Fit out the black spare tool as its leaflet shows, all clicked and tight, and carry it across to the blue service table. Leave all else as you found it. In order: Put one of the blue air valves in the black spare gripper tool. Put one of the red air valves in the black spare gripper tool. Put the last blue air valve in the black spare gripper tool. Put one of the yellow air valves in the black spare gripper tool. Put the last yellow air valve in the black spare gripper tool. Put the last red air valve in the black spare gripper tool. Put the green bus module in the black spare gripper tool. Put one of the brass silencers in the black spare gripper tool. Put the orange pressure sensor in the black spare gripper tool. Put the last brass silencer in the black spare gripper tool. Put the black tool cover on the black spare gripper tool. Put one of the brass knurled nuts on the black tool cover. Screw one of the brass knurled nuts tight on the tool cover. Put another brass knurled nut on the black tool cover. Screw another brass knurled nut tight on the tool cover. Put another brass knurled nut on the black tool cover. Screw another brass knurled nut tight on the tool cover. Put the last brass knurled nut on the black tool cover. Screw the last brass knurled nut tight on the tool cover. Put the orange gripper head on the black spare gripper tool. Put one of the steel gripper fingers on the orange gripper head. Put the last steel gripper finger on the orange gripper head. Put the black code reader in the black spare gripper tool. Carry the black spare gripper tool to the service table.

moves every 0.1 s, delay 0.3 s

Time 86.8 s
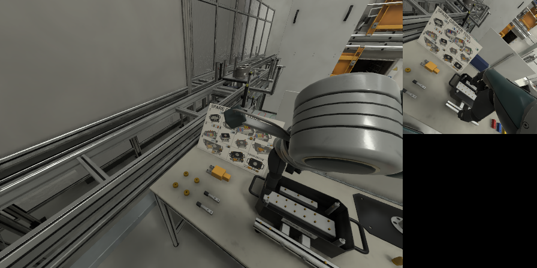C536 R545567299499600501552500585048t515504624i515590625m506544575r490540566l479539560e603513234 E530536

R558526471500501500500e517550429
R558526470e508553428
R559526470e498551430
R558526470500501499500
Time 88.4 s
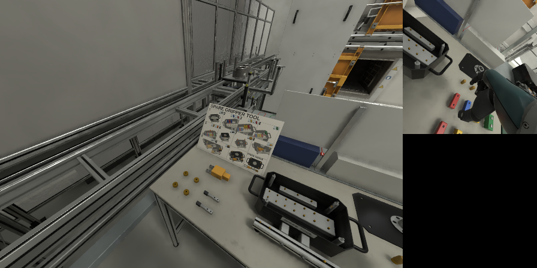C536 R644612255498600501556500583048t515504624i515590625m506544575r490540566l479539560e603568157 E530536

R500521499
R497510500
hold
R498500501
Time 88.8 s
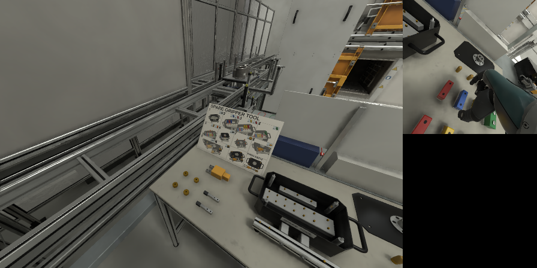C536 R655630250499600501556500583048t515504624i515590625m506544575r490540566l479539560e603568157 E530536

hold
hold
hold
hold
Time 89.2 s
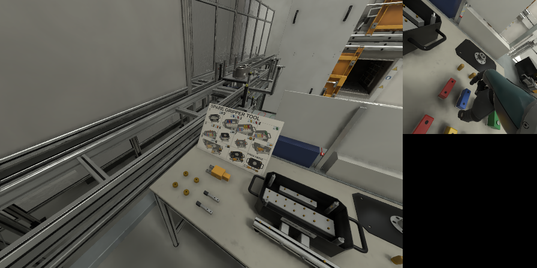C536 R655632250499600502556499583048t515504624i515590625m506544575r490540566l479539560e604568157 E530536

hold
R498498499
hold
hold
R498499500
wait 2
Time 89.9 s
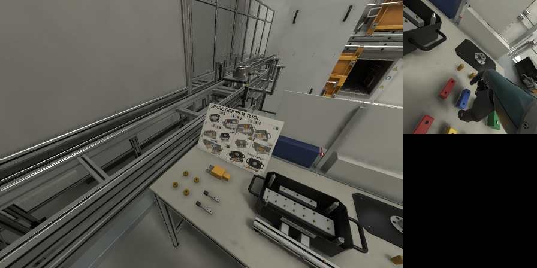C536 R655632250499600502556499583048t515504624i515590625m506544575r490540566l479539560e603568157 E530536

E488504
E463513
E428525
E396536
E374543
E369545
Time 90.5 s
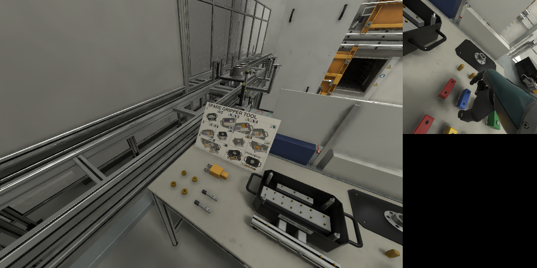C537 R653632256499600502552499585048t515504624i515590625m506544575r490540566l479539560e606568161 E528537

E380541
E408532
hold
hold
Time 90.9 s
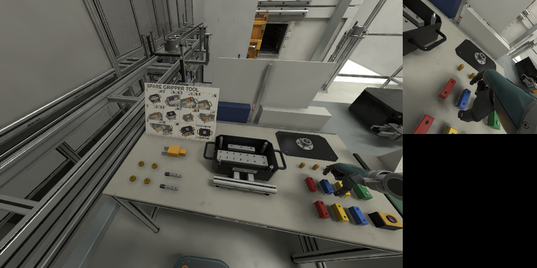C546 R625628322499600501509499600048t515504624i515590625m506544575r490540566l479539560e624564216 E502546

hold
hold
hold
hold
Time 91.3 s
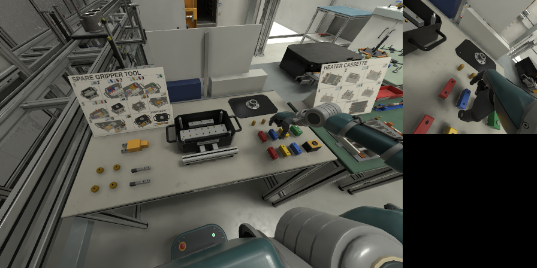C552 R591626357498600500478499598048t515504624i515590625m506544575r490540566l479539560e622562256 E484552

hold
R502509501501502500500
R505518503t500503500i500496500e499494509
R505522502501502500500t500505500i500494500e499490511
R502518500t499505500i499494500e499491509
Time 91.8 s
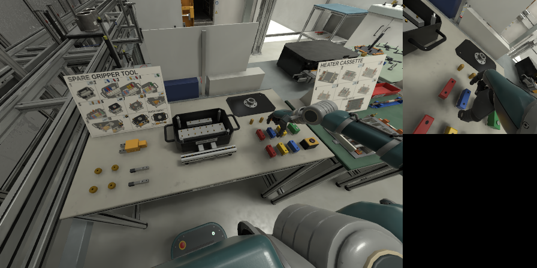C552 R590626358498600501478499597048t515504624i515590625m506544575r490540566l479539560e622562257 E483552

R500511499t499505500i499494500
R499505499t500504500i500495500
Rt500504500i500495500
Rt500504500i500495500
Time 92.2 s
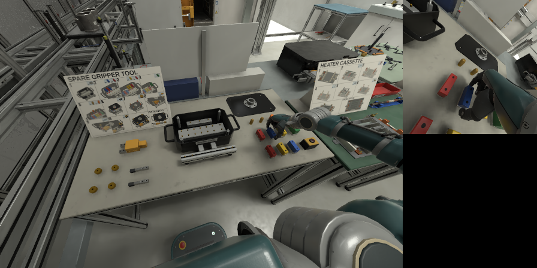C552 R591635359498600502480498598040t515508624i515584625m506544575r490540566l479539560e622559260 E483552

R499500498t501500500i500499500
Rt501507500i501492500m500500498l500501499
Rt501514499i502485498m500500497r500500497l500500497
Rt501519498i502481497m500500497
Rm500500497r500500497l501500497
Rt501520497i502480497m500500497r500500497
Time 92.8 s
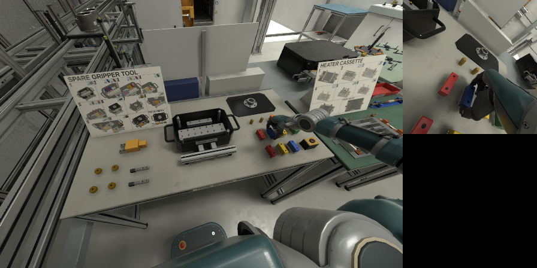C552 R591636359498600502480498598035t515512624i515579625m506544574r490540565l479539559e622559261 E483552

R499497499m500500497r500500497l501501498
R499485499m500500497r500500497l500500498
R498469500i502480496m500500497r500500497l500500498
R497454499
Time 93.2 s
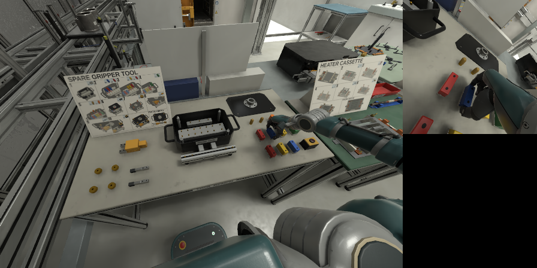C552 R591636359498600502480498598033t515513624i515578625m506544569r491540561l479539555e622559261 E483552

R495447499m500500497r499501498l500501498
R483450499
R469459499m500500497
R455475499m500501498r500501499l500501499
